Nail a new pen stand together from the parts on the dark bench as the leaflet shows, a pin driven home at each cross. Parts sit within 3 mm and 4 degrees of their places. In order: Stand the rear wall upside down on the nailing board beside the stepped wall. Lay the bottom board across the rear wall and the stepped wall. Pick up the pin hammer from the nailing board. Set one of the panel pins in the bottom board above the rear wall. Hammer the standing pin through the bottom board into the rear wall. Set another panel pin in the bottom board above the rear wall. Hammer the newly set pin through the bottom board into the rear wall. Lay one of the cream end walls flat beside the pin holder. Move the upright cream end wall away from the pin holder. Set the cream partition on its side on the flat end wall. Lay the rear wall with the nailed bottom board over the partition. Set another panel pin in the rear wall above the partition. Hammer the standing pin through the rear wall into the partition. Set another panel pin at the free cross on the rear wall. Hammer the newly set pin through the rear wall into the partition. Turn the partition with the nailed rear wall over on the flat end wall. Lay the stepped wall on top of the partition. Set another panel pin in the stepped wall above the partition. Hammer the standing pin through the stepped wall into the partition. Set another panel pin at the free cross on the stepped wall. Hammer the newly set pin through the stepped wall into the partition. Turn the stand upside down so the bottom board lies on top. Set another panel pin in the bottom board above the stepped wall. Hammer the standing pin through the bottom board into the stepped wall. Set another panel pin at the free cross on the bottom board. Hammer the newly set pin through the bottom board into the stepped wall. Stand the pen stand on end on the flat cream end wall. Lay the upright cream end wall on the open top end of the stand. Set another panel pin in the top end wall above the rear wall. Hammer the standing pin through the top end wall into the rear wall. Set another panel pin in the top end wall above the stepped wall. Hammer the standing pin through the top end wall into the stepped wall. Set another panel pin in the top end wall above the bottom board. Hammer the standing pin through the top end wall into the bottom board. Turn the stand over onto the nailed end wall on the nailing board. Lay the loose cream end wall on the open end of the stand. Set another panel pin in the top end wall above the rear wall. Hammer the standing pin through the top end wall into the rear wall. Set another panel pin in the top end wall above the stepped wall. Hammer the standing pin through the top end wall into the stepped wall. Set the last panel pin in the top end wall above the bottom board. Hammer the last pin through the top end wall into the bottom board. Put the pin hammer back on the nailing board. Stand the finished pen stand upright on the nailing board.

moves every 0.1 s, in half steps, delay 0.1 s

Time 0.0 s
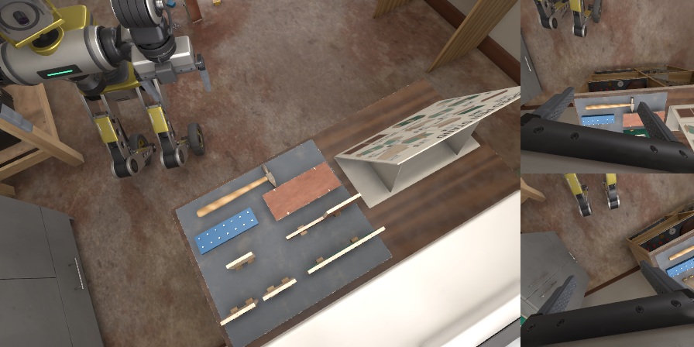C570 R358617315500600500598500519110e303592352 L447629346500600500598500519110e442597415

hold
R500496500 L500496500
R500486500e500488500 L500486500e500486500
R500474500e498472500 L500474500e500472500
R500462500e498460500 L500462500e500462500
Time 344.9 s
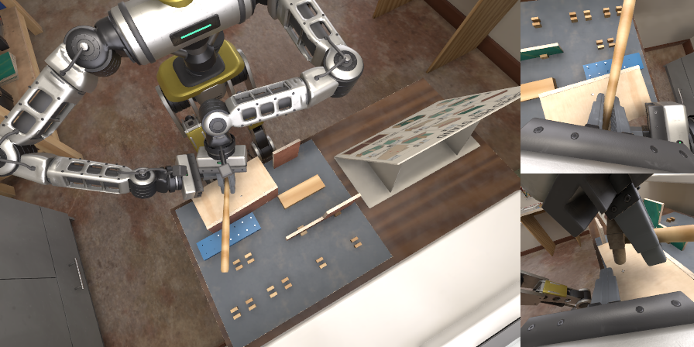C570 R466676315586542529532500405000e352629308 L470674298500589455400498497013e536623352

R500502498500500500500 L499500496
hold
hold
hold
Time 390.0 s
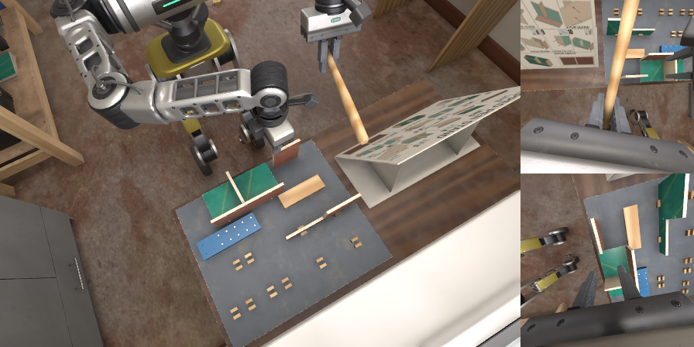C570 R498649322500600500548500412036e427605324 L530627358508595469403500476012e558608431

R504502497 B543502547
L506502499 B551503557
R502500502 B553503558
B548502552
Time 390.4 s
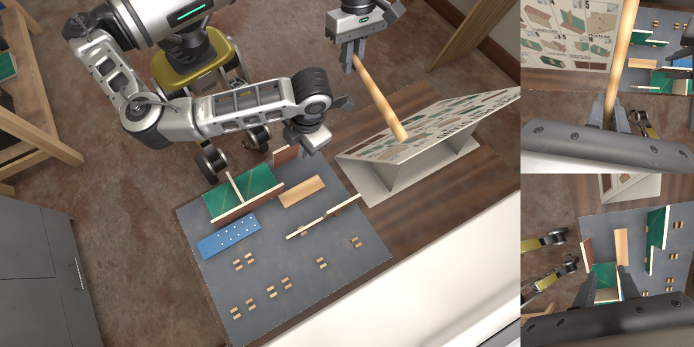C570 R519649318500600500559500419036e448605311 L547627357511595470407500465012e565608433

B536501540
B520500523
R496498501 L494496501
hold
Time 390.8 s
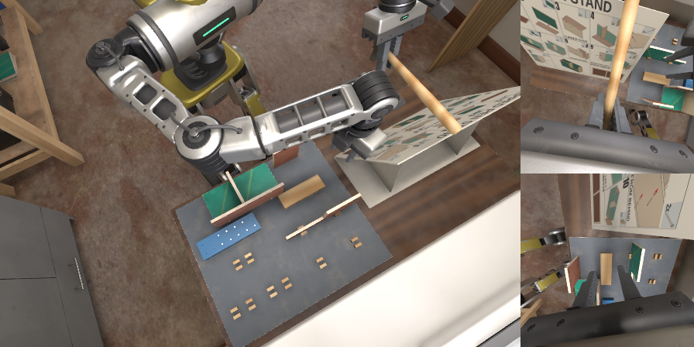C570 R540649316499600500568501427036e471605301 L563627358514595472412500453012e572608436

hold
R500500500
hold
hold
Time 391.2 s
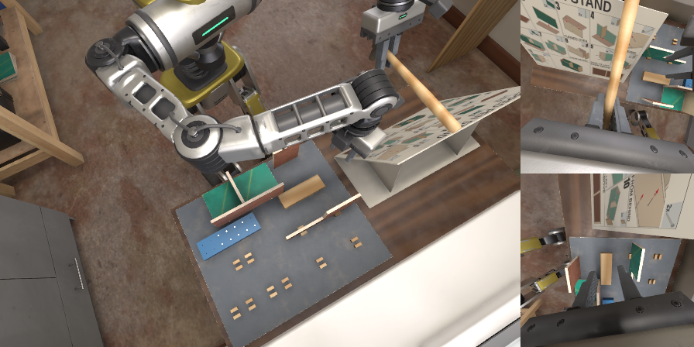C570 R539649316500600500568500427036e470605301 L562627358515595472411500454012e571608436

R498514480500504500500
R500530459500510500500
R499546435500516500500
R500556418500522500500
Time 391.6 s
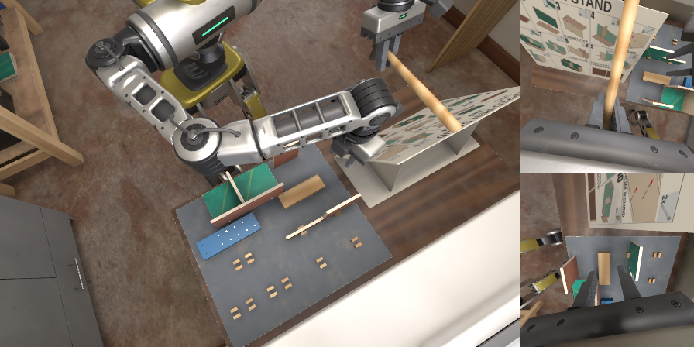C570 R539652312500600500566500424036e469606300 L562627358515595472411500453012e571608436

R499562413500524500500
R499560416500522500500
R499548433500516498500
R499532453498510498500
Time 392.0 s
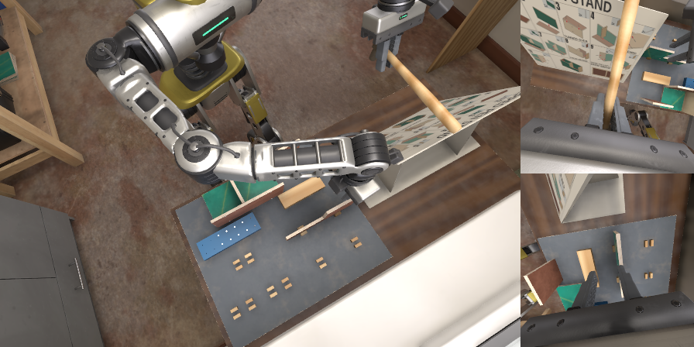C570 R539664294499600500552501415036e468612298 L562627358515595472411500453012e571608436

R499516476498506500500
hold
hold
hold
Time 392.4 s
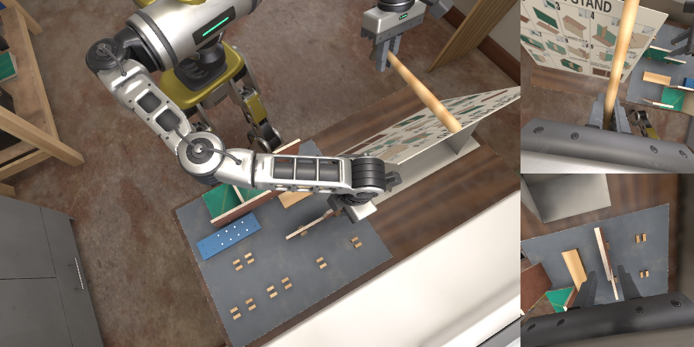C570 R539669288500600500548500412036e468614298 L562627358515595472411500453012e571608436

hold
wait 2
R500498502
hold
hold
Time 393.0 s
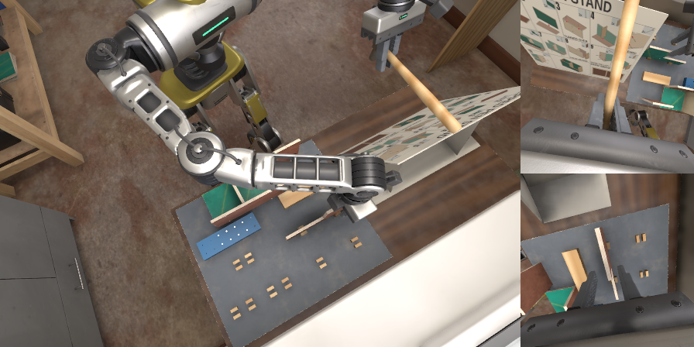C570 R539669288500600500548500412036e468614298 L562627358515595472411500453012e571608436

hold
R500524500
R500550500500500498500
R500562500
R500560500
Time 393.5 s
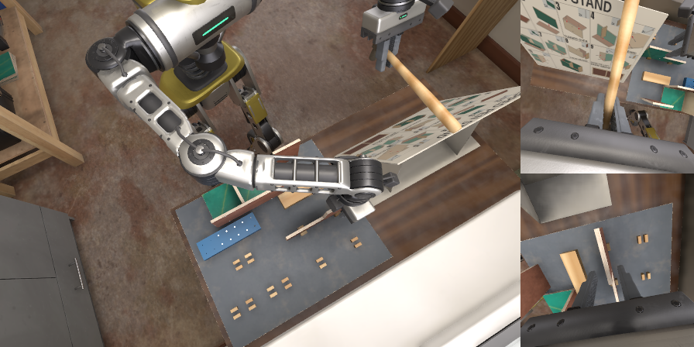C570 R539674288500600500548500412036e468617298 L562627358515595472411500453012e571608436

R500554502
R500544502
R500526500
hold
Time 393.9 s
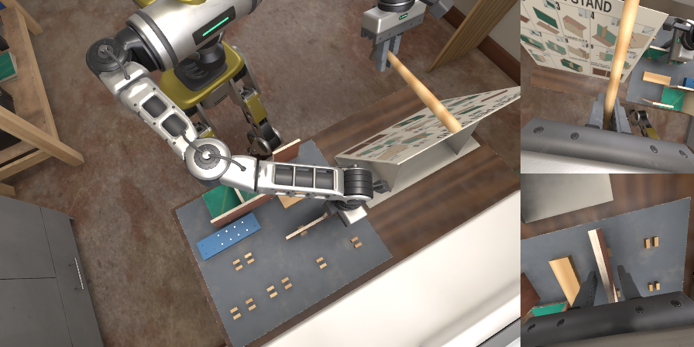C570 R539685288500600500548499412036e468622300 L562627358515595472411500453012e571608436

hold
R500498500502500500464
hold
R500500500500500500500
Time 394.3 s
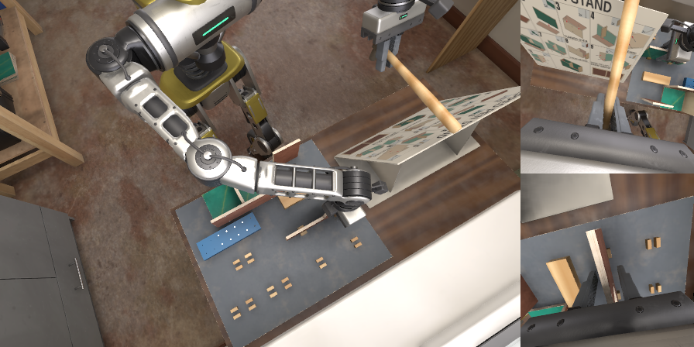C570 R539686288500600500548500412022e468623300 L562627358515595472411500453012e571608436

hold
hold
hold
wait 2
R500478500
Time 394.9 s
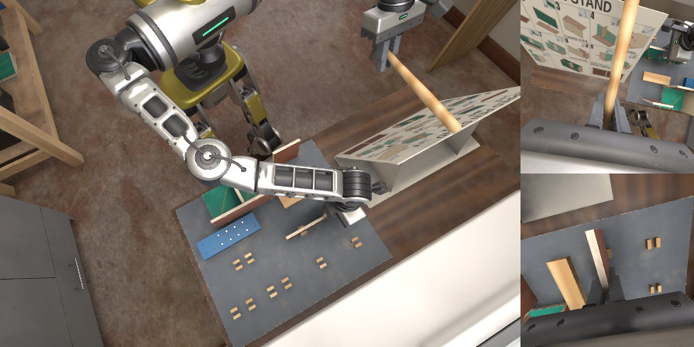C570 R539686288501600500548500412007e468623300 L562627358515595472411500453012e571608436

R498452500
R494422499
R490404500
R484394499
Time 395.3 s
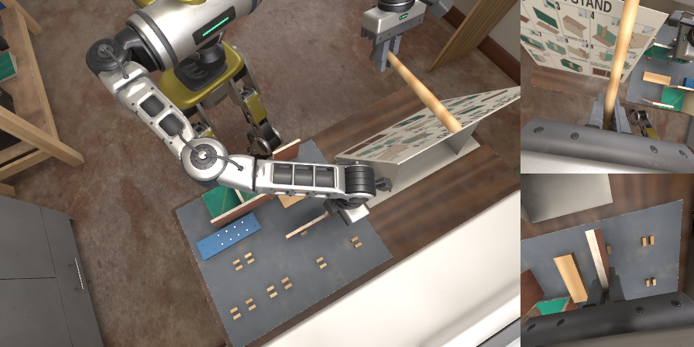C570 R539677288501600500548500412007e467618298 L562627358515595472411500453012e571608436

R477392498
R466396495
R455404489
R439416480
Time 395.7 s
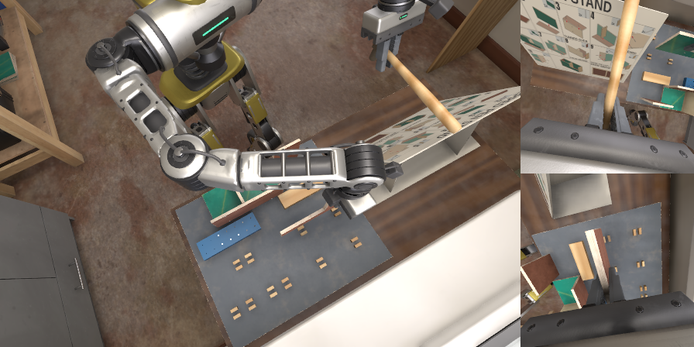C570 R534654288501600500548499412007e462607293 L562627358515595472411500453012e571608436

R427428474
R418436470
R416438468e423458471
R416442468e422446479
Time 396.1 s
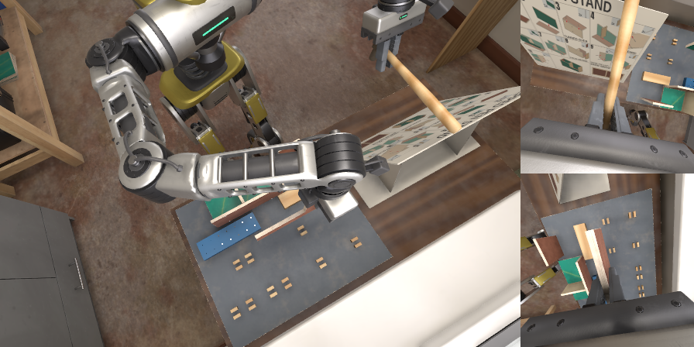C570 R519638283501600500548499412007e449600286 L562627358515595472411500453012e571608436

R421446471e426450486
R438458478e446458495
R458470484
R480484492
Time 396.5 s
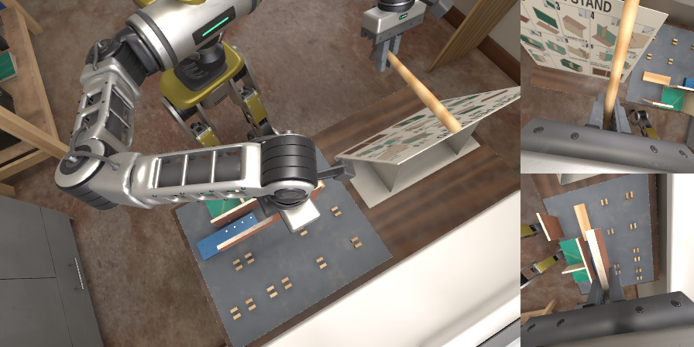C570 R503627277501600500548499412007e433590282 L562627358515595472411500453012e571608436

R493494497
hold
hold
B495500495
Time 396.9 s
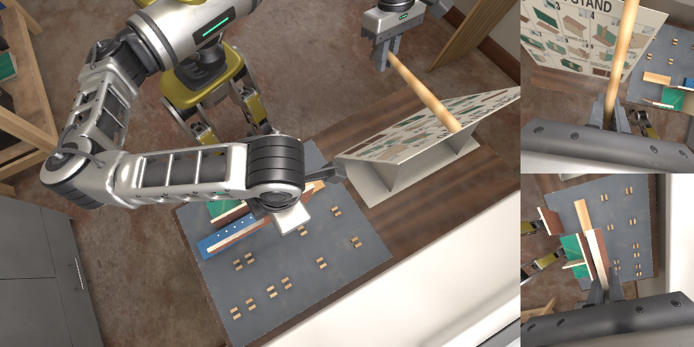C570 R501625276501600500548500412007e431589282 L562627358515595472412500453012e571608436

B484500483
B468501465
R492496502 L494496501 B454502451
B447503443
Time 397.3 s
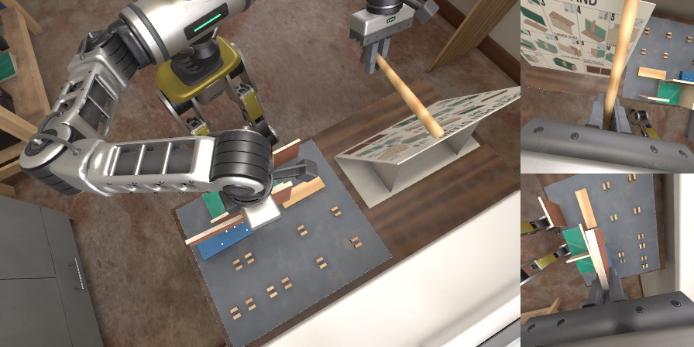C570 R486625279500600500542500409007e421589288 L554627357512595471408500460012e569608434

B447503443
B454502450
B466501463
B483501481
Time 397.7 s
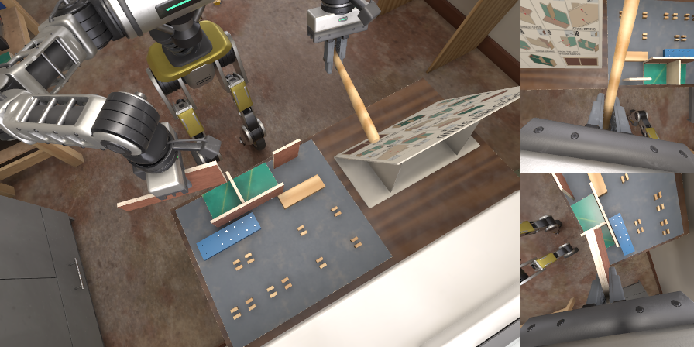C570 R453625292501600500527499404007e389589311 L532627358508595469403500475012e560608431

R505502497
L506502499
R502502500500500502500
hold
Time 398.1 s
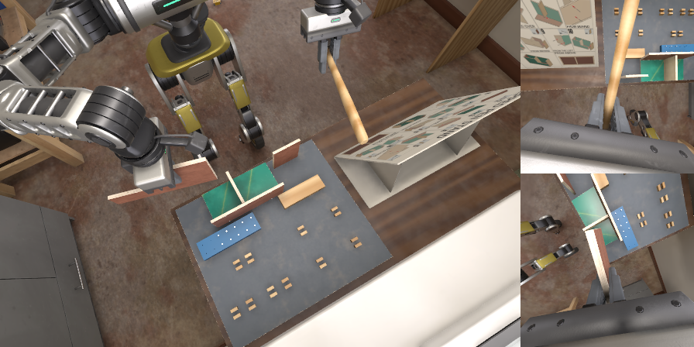C570 R450625293500600500525500403007e384589317 L531627358507595469403500476012e558608431

hold
hold
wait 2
R504502501
R511506504502500502500
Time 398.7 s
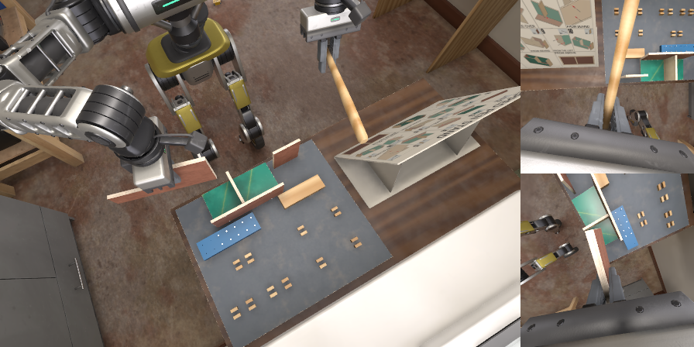C570 R450625293500600500525500403007e384589316 L530627358507595469403500476012e558608431

R518512507
R522514508504498501500
R527518511506498501500e525498501
R533520514506500501500e531496502
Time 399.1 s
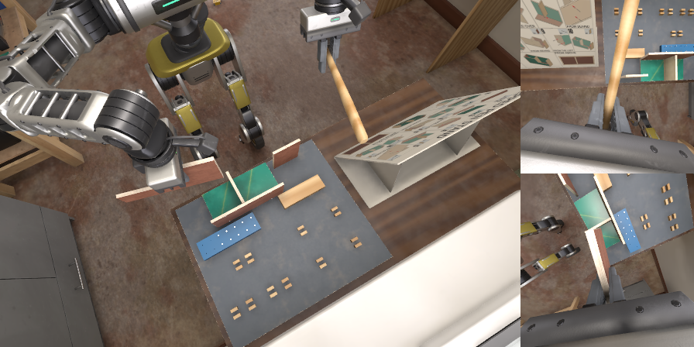C570 R454628295499600503526503403007e388590316 L530627358507595469403500476012e558608431

R540520516506502501500e537498503
R545522521509502502500e544498505
R548522525511504502500e550500506
R553520530513506503500e555504509
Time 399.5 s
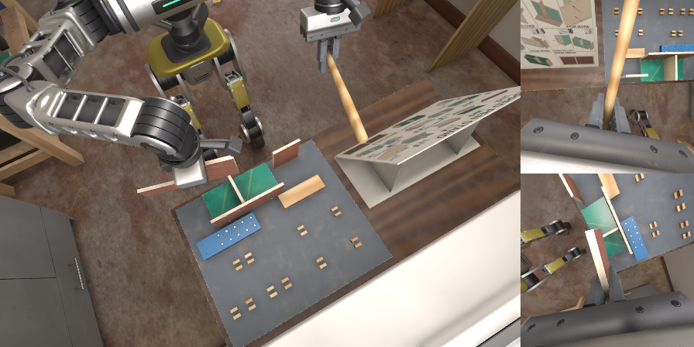C570 R463632299498600509525509403007e396589317 L530627358508595469403500476012e558608431

R556520534515508503500e559506510
R559518539517512503500e562504514
R562516547521518502500e563506518
R568510552523526503500e566504525
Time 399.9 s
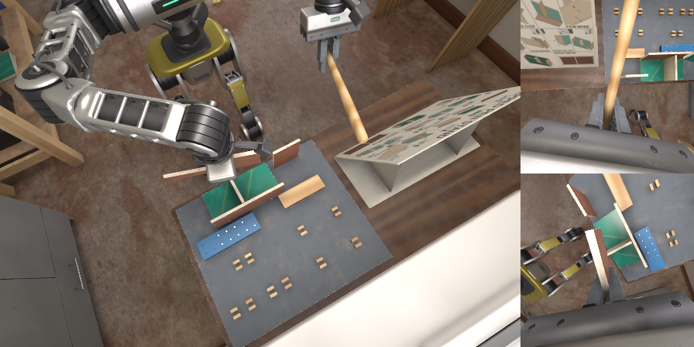C570 R475637306496598521517521404007e408590319 L530627358507595469403500476012e558608431

R573502559529538502500e562508526
R573492561534552497500e542510516
R564484552536560495500e511504506
R553478540533564491500e482496491
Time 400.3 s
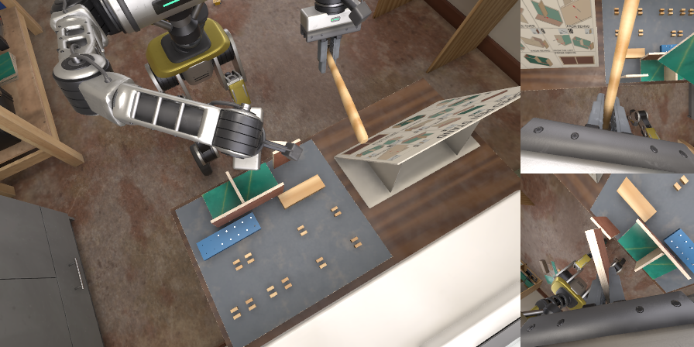C570 R491636319506590542487543410007e421592324 L530627358507595469403500476012e558608431

R543476530530564488500e456486482
R533476520528562486500e441480479
R525478511523558485500e435476483
R520480506519552484500e434472489
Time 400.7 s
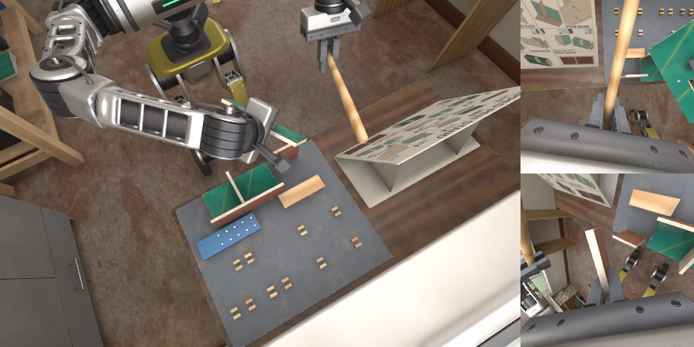C570 R499632324535578551455562436007e414590322 L530627358507595469403500477012e558608431

R515482501515548483500e438464496
R510482498513546483500e446454505
R505484495511544483500e457442517
R505486493509540486500e469436527
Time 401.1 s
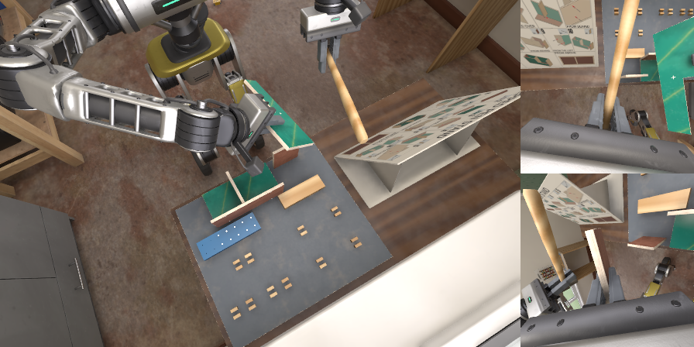C570 R503628325561567542445574462007e402582321 L530627358507595469403500476012e558608431

R502488489507536486500e482440530
R502490489505534487500e486448531
R500492488505532487500e487458527
R497494486505532487500e486468523
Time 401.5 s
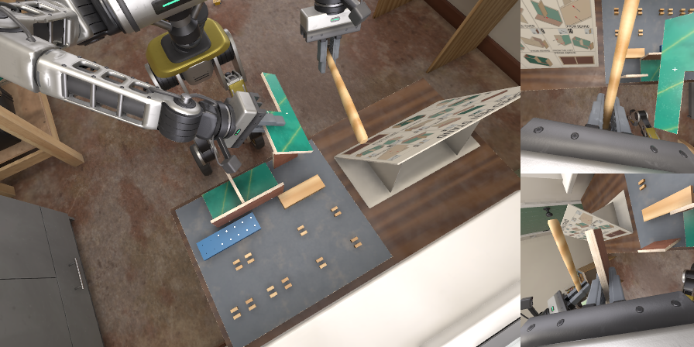C570 R503626323577558527445581481007e396570327 L530627358507595469403500476012e558608431

R494494483503536485500e478480513
R492494479503540483500e464500495
R490494480502538481500e452528475
R488500480501534484500
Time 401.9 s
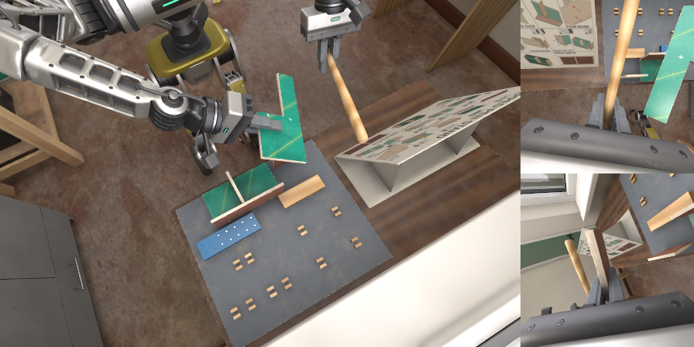C570 R502625319588548505452588497007e392566329 L530627358507595469403500477012e558608431

R486502482500530488500
R486500482500526488500e454586456
R486500482498524488500e463592460
R484502481498524488500e471590469
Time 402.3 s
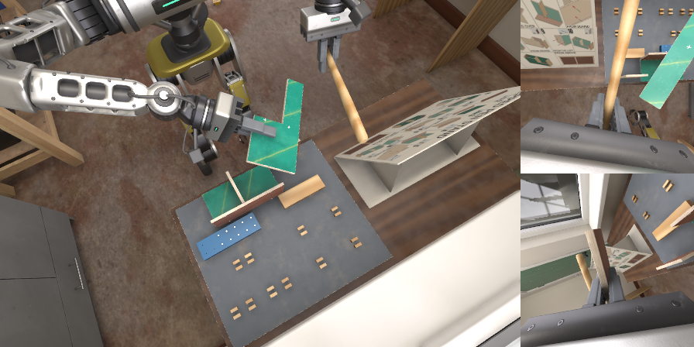C570 R499625315591540486461592506007e381580320 L530627358507595469403500476012e558608431

R484502481498524488500e479584478
R482504481498524488500e482580483
R478506480496524489500e485576489
R475508478495526487500e486570493
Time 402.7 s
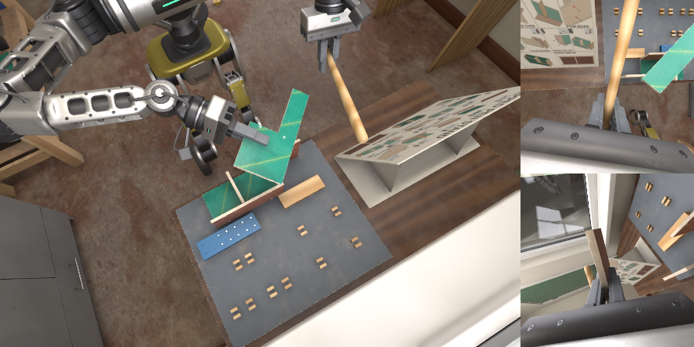C570 R495626311589532469470595511007e376598315 L530627358507595469403500476012e558608431

R471512477495530487500e493572495
R465514479493532487500e494568499 Le501496504
R458516476491532487500e495560503
R456520476491532487500e491556504
